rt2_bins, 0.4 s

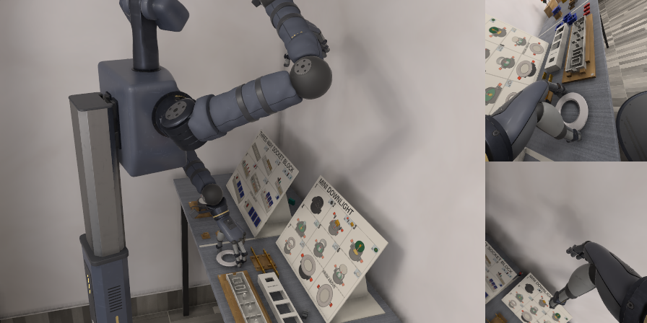R 475 -145 695, 15 1 -99, 99 6 15, 96, tips 15 -12 123, 21 106 124, 4 106 125, -13 107 122, -28 104 102. L 282 -90 15, 0 -1 -100, -28 96 -1, 87, tips 15 4 124, 23 -101 126, 6 -96 125, -10 -40 66, -22 -39 59. Base. Camera -387 -1243 1006, 47 77 -43, 86 -51 4

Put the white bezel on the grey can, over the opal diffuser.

0 128 128 128 128 128 128 0 128 128 128 128 128 128 128 128 128 128 128 128 128 128 128 128 129 132 128 128 128 71 128 125 128 128 131 129 128 133 128 128 128 126 129 127 126 128 128 128
